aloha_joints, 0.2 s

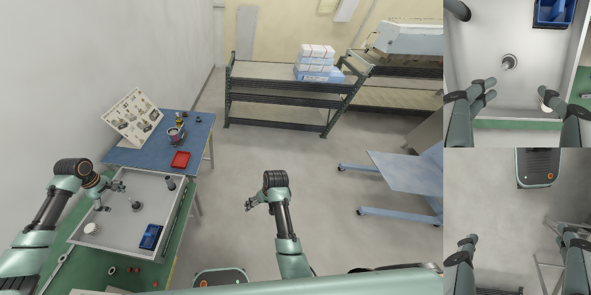R joints -3 -5 109 -6 -106 -92, 396 -214 954, 0 0 -100, 0 100 0, 126, tips 0 -75 146, 12 74 147, -12 74 147. L joints 7 42 95 45 -101 -9, 445 444 1019, -1 -4 -100, -97 23 0, 68, tips 0 43 145, 12 -41 146, -12 -42 146. Torso joints 900. Base. Camera 133 -5 1661, 67 -5 -74, -7 -100 0
[0.121, 0.732, 1.663, 0.780, -1.763, -0.165, 0.54, 0.000, 0.043, 0.145, 0.012, -0.041, 0.146, -0.012, -0.042, 0.146, -0.053, -0.095, 1.909, -0.098, -1.855, -1.603, 1.00, 0.000, -0.075, 0.146, 0.012, 0.074, 0.147, -0.012, 0.074, 0.147, 0.900, 0.000, 0.000, 0.000]

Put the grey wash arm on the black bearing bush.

[0.012, 0.909, 1.629, 0.980, -1.649, -0.333, 0.54, 0.000, 0.043, 0.145, 0.012, -0.042, 0.146, -0.012, -0.041, 0.146, -0.053, -0.094, 1.909, -0.098, -1.855, -1.603, 1.00, 0.000, -0.075, 0.146, 0.012, 0.074, 0.147, -0.012, 0.074, 0.147, 0.900, 0.000, 0.000, 0.000]
